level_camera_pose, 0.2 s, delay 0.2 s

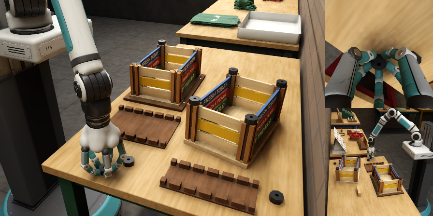R -158 541 590, 0 100 0, 86 0 -51, 28, tips 0 -22 146, 22 -7 146, 13 18 146, -13 18 146, -21 -7 146. Base. Camera 558, 0 51 86, 100 0 0
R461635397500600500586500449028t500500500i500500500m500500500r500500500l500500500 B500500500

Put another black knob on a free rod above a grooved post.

R461623399500600500592500461011t500510496i487505493m492489494r509488494l513504493
